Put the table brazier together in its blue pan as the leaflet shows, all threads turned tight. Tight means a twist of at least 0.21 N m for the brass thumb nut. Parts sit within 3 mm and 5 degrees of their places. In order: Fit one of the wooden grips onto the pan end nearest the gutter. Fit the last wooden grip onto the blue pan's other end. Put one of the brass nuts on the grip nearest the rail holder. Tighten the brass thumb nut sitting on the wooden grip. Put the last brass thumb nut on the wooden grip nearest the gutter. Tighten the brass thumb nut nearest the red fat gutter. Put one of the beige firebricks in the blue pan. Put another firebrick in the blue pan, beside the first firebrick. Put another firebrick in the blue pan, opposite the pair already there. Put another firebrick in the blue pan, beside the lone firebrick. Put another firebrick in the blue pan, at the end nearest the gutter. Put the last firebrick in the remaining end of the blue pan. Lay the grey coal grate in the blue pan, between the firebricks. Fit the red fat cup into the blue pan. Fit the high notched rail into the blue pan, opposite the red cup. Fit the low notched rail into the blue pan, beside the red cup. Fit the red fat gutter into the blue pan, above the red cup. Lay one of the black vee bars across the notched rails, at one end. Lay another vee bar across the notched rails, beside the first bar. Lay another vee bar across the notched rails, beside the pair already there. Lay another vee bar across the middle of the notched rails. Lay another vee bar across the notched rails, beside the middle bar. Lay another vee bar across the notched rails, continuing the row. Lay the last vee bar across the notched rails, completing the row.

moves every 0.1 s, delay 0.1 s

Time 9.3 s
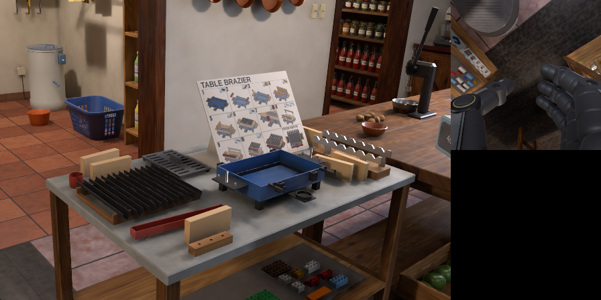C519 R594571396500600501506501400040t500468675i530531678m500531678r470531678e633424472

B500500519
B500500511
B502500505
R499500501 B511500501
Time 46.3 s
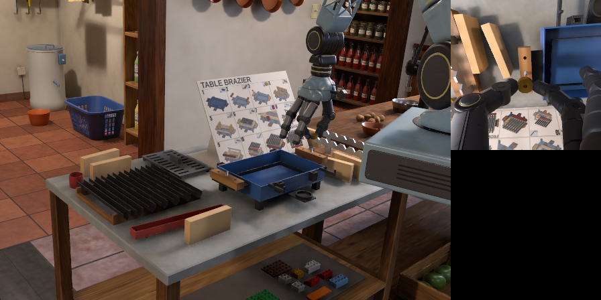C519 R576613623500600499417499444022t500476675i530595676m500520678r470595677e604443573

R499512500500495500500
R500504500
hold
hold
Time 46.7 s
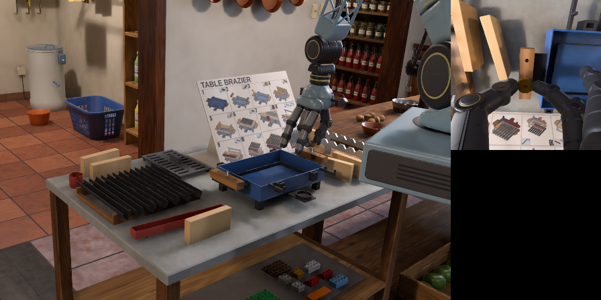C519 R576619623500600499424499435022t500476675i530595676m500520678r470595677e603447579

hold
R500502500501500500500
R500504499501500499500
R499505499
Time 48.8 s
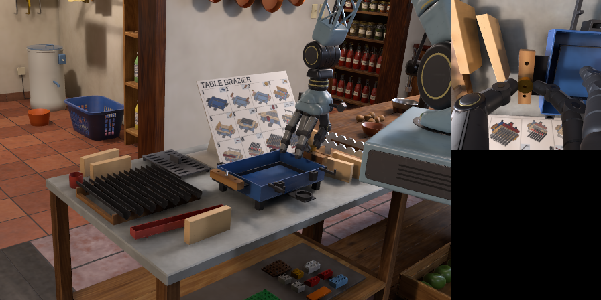C519 R576623622501600500424501434021t500476675i530595676m500520677r470595677e600449580

R500502500500541500500r500500499e479500494
R500502500500552500500t500520493i500499500m500471487
R500502500500558499500r500499500
R500501500500559499500
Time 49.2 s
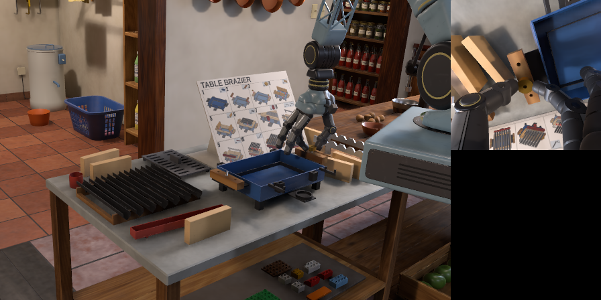C519 R576623623501600500402501479020t500476675i530595676m500520677r470595676e593449578

R500501499501559499500
R500502499501559500500t500519493m500472488
R500501499501559500500
R500501499500560500500t500518493m500473488
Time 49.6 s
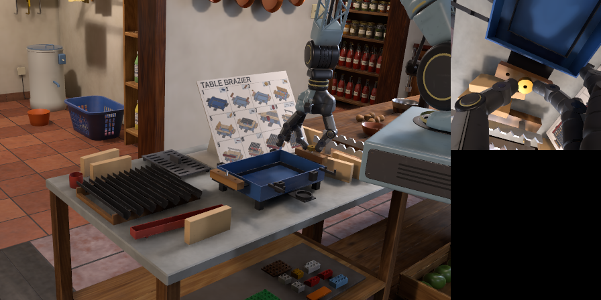C519 R576623623501600500418501557020t500476675i530595676m500520677r470595676e583450574

R500501499500559499500
R499501498500559499500e468508486
R499501498501559499500
R499501499501559500500m500474489
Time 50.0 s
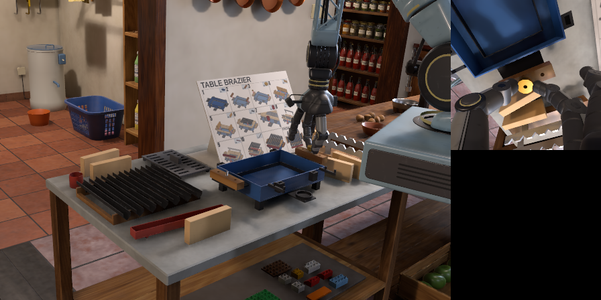C519 R576623623501600499476501597020t500476675i530595676m500520677r470595676e573452570

R499501499501558500500
R500501499501557500500
R499501499501555499500e468514485
R499501499500554499500
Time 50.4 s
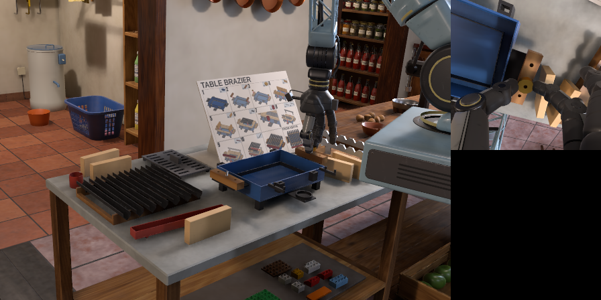C519 R576623623501600500563500578020t500476675i530595676m500520677r470595676e562455565

R500501500500553500500
R500501500501553500500
R500501500501552500500t500516494
R500501500501550499500e473517487
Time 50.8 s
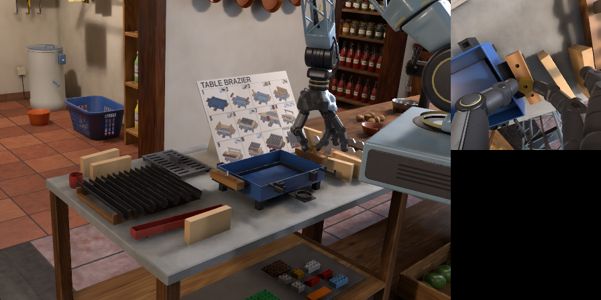C519 R576623623501600499599499515020t500477675i530595676m500520677r470595676e551460560

R501500500501549499500
R501500500501549499500
R501501500501549500500
R501500500501549500500e479518490
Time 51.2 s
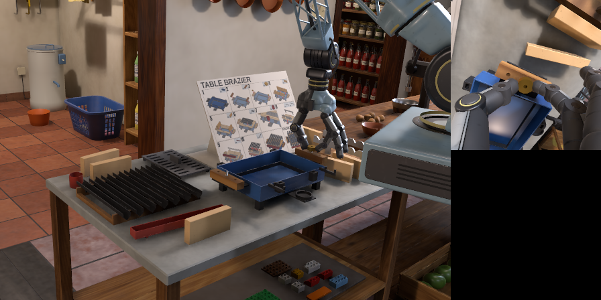C519 R576623622501600500585499448020t500476675i530595676m500520677r470595676e541467555

R501500500501548500500
R501500500501546499500m500475489
R502500500500539499500
R502500500500530500500
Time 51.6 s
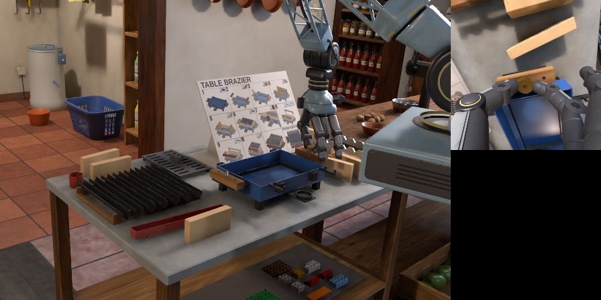C519 R576623623501600500542499409020t500476675i530595676m500520677r470595676e533473552

R502500500500517500500
R502500500
hold
hold
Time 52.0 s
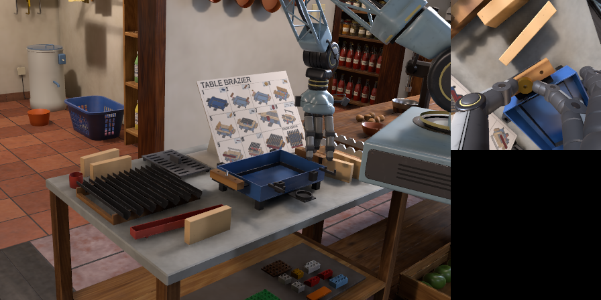C519 R576623623501600499507499400020t500476675i530595676m500520677r470595676e530476551

R501500500t500512496m500482493
R500499500t500503499m500494498
Rt500499500m500501500
R500499500500498500500
R501499500500489500500t500499500e502498500
R500499500500477500500m500500499
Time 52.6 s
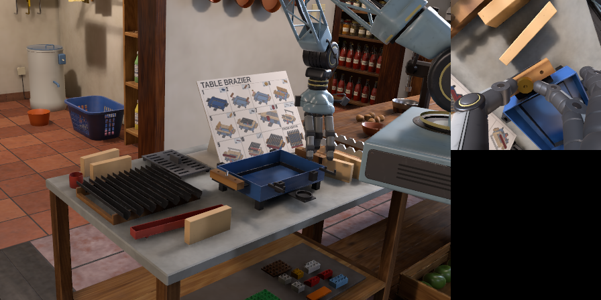C519 R576623623501600499509499400025t500474676i530595676m500522678r470595676e530476550

R500499500500465500500t500497500i500502499m500503500r500502499
R499499500499457500500t500493500i500512494m500507500r500512494e515485507
R500499500499453500500t500494500i500517491m500507500r500516491
R499499500499452501500t500497500i500517490r500521488e518484509
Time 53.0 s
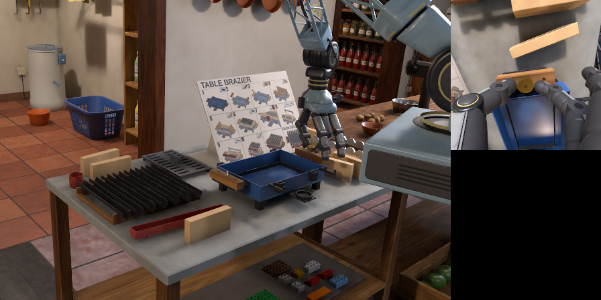C519 R576623623502600499556499417032t500471676i530601673m500526678r470601673e535472552

R500499499499452501500i500516489m500502500
R500500500499451501500i500513490r500511492
R500500500499451500500i500510492r500508494
R501499500499451500500i500506495
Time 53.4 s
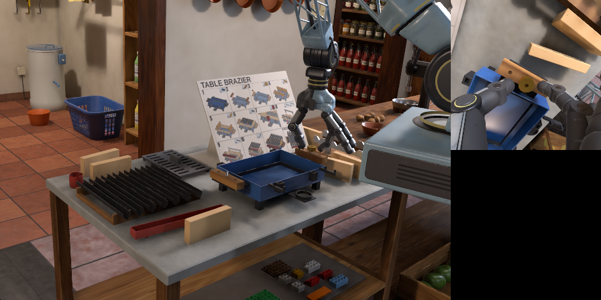C519 R575622623501600499596499472037t500469676i530620661m500529678r470619662e543465556

R501499500499451500500r500504496e522486510
R500500500499450501500
R500500501499449501500r500501499
R500500500499448501500
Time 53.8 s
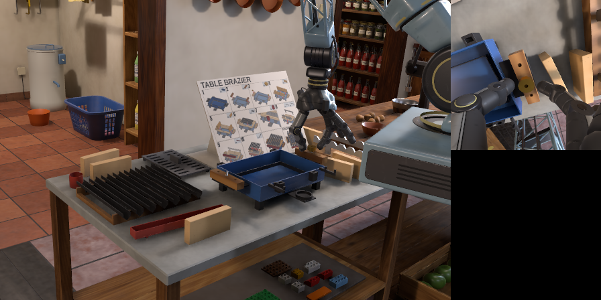C519 R576623623501600499591499541037t500469676i530624657m500529678r470624657e552459560

R500499500500447501500e525488511
R500500500500446501500
R500499500499445500500
R500500500499444500500
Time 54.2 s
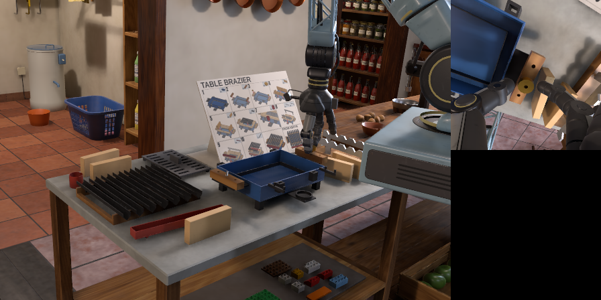C519 R576623623501600500538500592037t500469676i530624657m500529678r470625657e563454565

R500499500499443500500
R500500499499443500500
R500500500499443501500
R500500500499443501500
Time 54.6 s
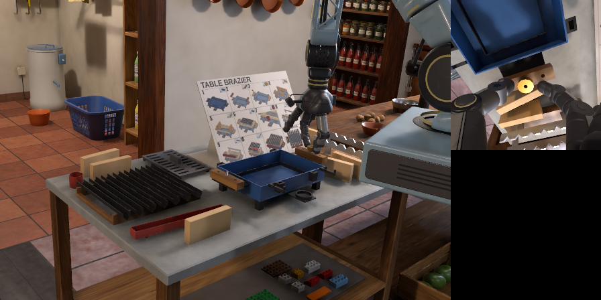C519 R576622623502600500469501595037t500469676i530624657m500529678r470625657e574451569

R501500501499443501500
R500500500499444500500
R499500500499444500500
R500499500500444500500e522498509
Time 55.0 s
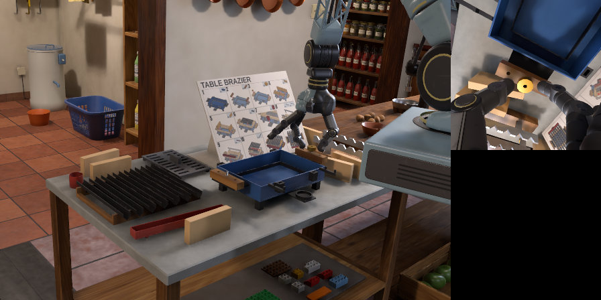C519 R576623623501600499406502534037t500469676i530624657m500529678r470625657e585449574

R500499500500443501500
R500500500499443501500
R500500500499443500500
R500500500499444500500e522502510
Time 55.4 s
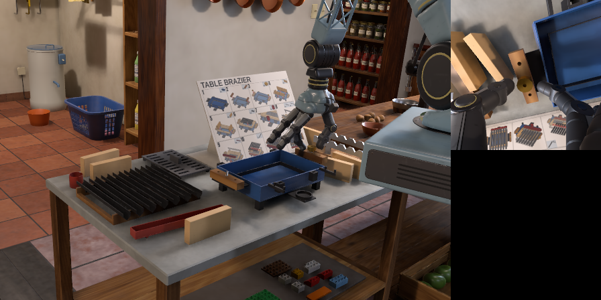C519 R576623623501600499410501455037t500469676i530624657m500529678r470625657e595449578

R500500500499444501500
R500500500499444501500
R501501500500443501500
R500501499500443501500
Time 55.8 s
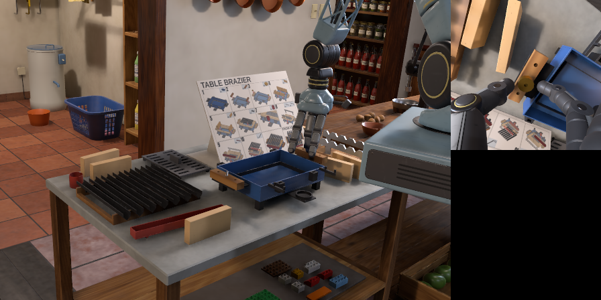C519 R576623623501600499470500405037t500469676i530624657m500529678r470625657e605450582

R499501499500444500500e524506511
R500501501500448500500
R500501500500458500500
R500500500500471501500
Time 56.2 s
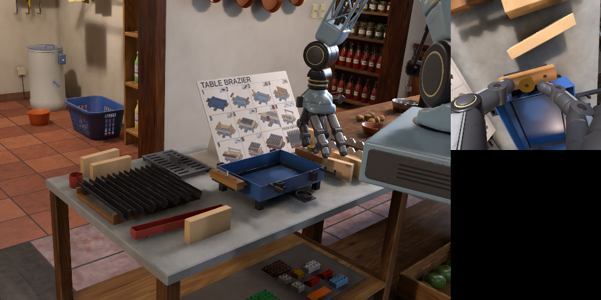C519 R576623623502600500545499410037t500469676i530624657m500529678r470625657e615452586

R500500499500486501500
R500500500
hold
hold
R501500499t500501500
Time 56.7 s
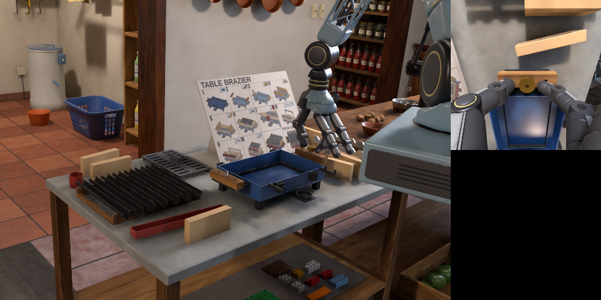C519 R576623623501600500561500420037t500469676i530624657m500529678r470625657e619453588

R502500498t500504500m500497500
R502500498t500508500m500493500
Rt500506500m500490500
Rt500505500m500496500
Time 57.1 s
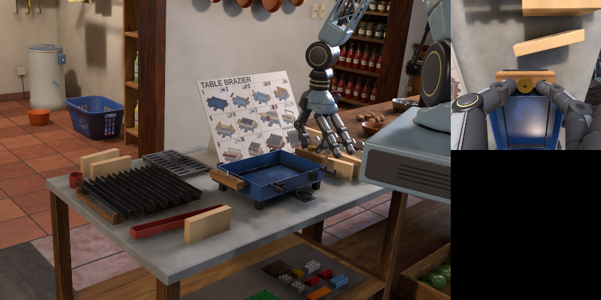C519 R577623622501600500560500420029t500473676i530624657m500525678r470625657e620453588

R500500500499502499500t500499500m500496500
R500500500500511499500t500505498m500494498r500499501
R500501500500523500500t500513495i500495504m500481493r500494505
R500500500500539500500t500522491i500493506m500470486r500493506
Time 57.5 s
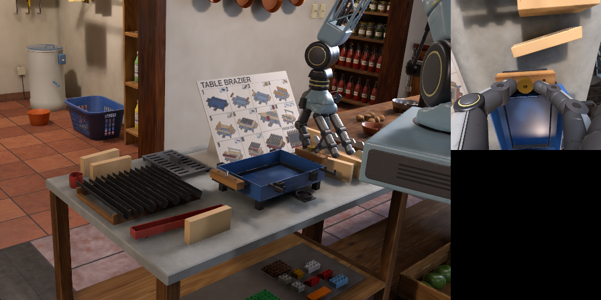C519 R577623622501600500552499415024t500474676i530624657m500522678r470624657e619453588

R500500500500550500500t500523491i500492506m500468485r500492506
R500499500500556500500i500492506r500492506
R500499500501557499500i500492506r500492506
R501499500501557499500i500492505r500492505
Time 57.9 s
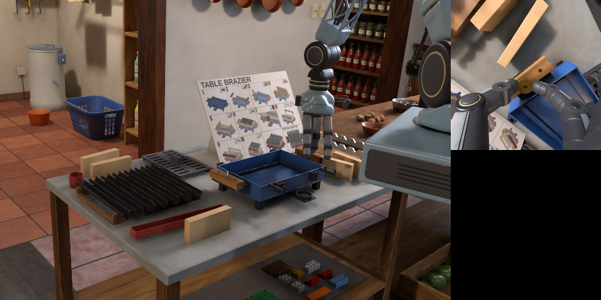C519 R577623622501600499485499401020t500476675i530615664m500520677r470615665e611451585

R500499500500557499500i500492505r500492505
R501499500500557500500t500521492i500492505m500470486r500492505
R501499500501557500500i500492505r500492505
R500499499501557499500t500520492i500492504r500492505
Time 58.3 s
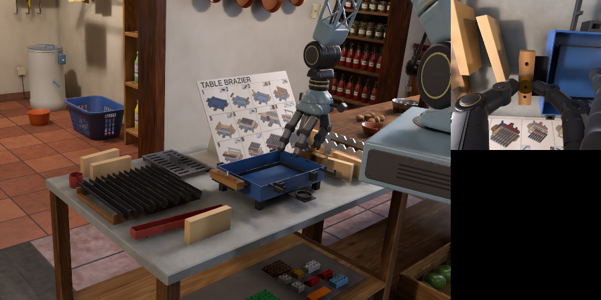C519 R576623622501600499418500443020t500477675i530605671m500520677r470605671e601450581

R500499499500557499500i500491504m500470486r500492504
R500499499500557499500
R500499499501557499500t500519493i500496502m500471487
R500499499501557499500m500472487r500497501
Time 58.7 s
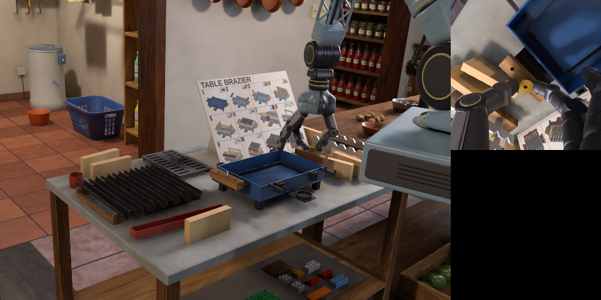C519 R576623623501600499402501520020t500477675i530596675m500520677r470597675e591449577

R501499499501557500500e473502487
R501499499500556500500t500518493i500499501
R500499499500556499500m500473488
R500499499500557499500
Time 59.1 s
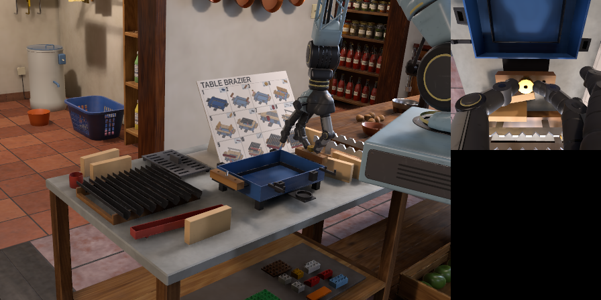C519 R576623623500600499446501584020t500477675i530595676m500520677r470594676e580450573

R500499499501557499500
R500499499501557499500
R500499499501557499500
R500499499501556500500
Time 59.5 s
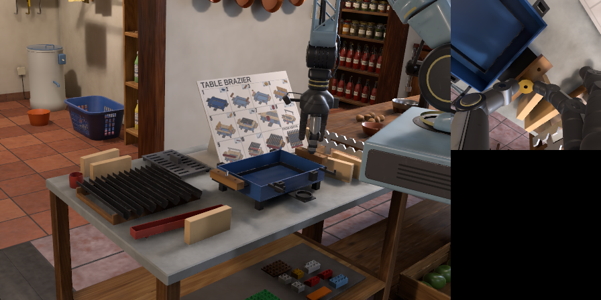C519 R576623623501600500514500599020t500477675i530594676m500520677r470594676e569452568

R500499499501555500500
R500499499500553500500
R499499499500552499500
R500499499501551499500t500516493m500474488e471514485
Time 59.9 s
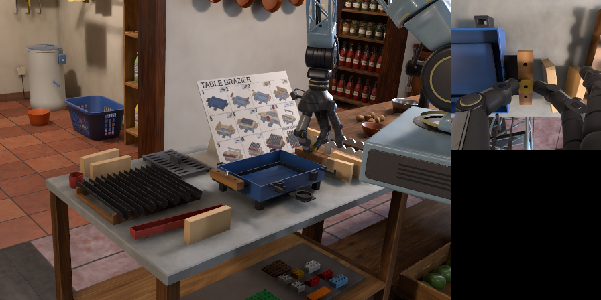C519 R576623623501600499585500553020t500477675i530594676m500520677r470594676e559456563

R500499499501550499500
R500499499501550500500t500516494
R500499500501550500500m500473488
R500499499501549500500
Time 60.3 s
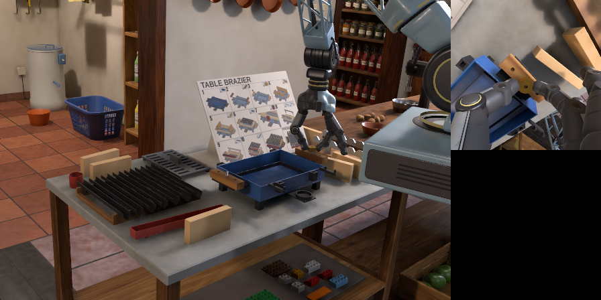C519 R576623623501600500600499493020t500477675i530594676m500520677r470594676e548462559

R499499499501548499500e476517487
R500499500500548499500
R500499500500548500500
R500499500501547500500
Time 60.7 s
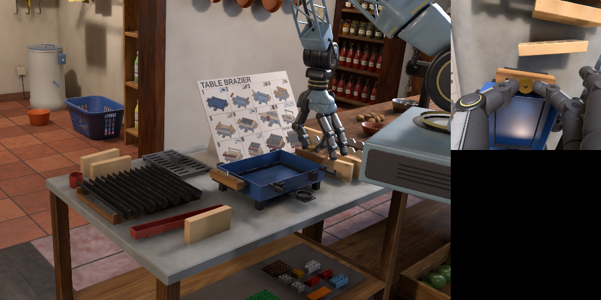C519 R576623623501600499567499425020t500477675i530594676m500520677r470594676e538468554

R500499500501544500500e482516489
R500499500501538499500
R500499500500528499500
R500499500500514500500
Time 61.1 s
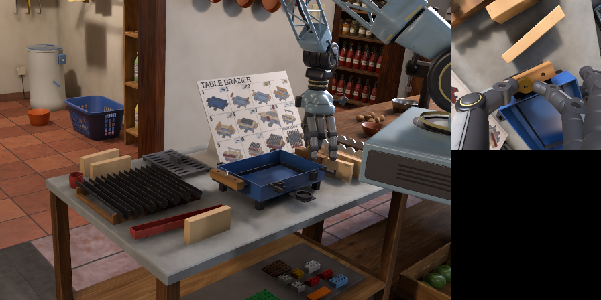C519 R576623623501600500514499401020t500477675i530594676m500520677r470594676e531475551

hold
hold
Rm500474489
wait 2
R500498500
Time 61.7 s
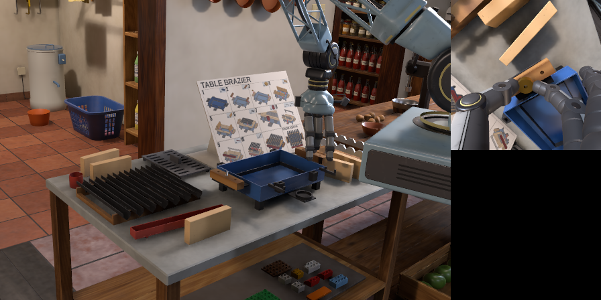C519 R576623623501600499507499400020t500477675i530594676m500520677r470594676e530476550

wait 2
Rt500514495m500478491
Rt500506498m500490497
R500498499t500499500m500500501
R500499499m500501500
hold
Rt500500499m500501499
Rt500498499m500502499
Rt500494500i500507497m500506500r500507497
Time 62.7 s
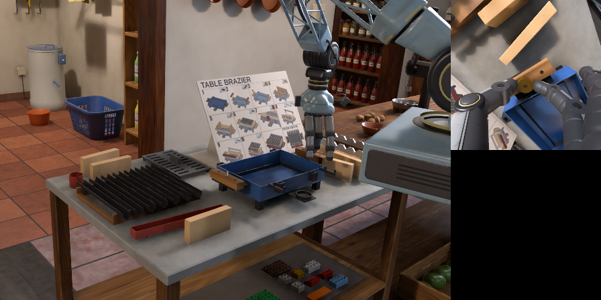C519 R576623623501600499507499400025t500474676i530594676m500522678r470594676e530476550

Rt500493500i500517491r500518490
Rt500495501i500519489r500520489
Rt500498500i500516490r500519488
Ri500514489r500514490
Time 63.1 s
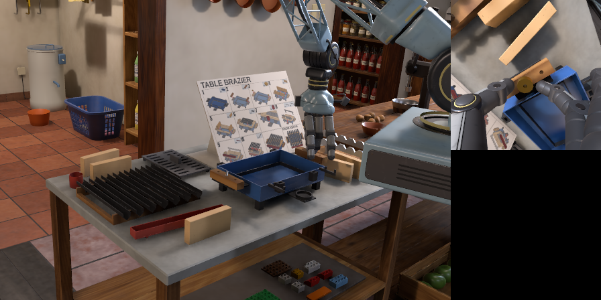C519 R576623623501600499507499400036t500468676i530611668m500528678r470612667e530476550

Ri500511491m500501500r500509492
R500499500500492500500
R500499500500480500500i500504496r500503497
R501499500500467500500i500502498r500503497
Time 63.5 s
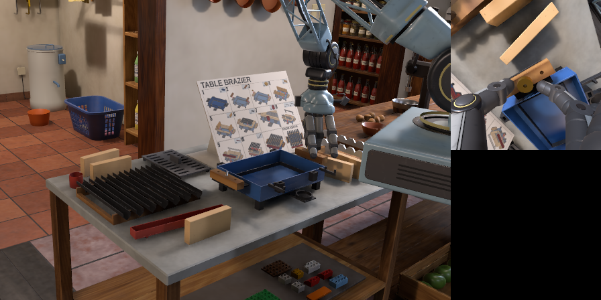C519 R575623623501600499511499401037t500469675i530622659m500528678r470620661e531475550

R501499500499458500500r500503497e514486507
R500499500499453500500r500503497
R500499500499452500500r500503497
R500499500499452501500r500507494e520484510
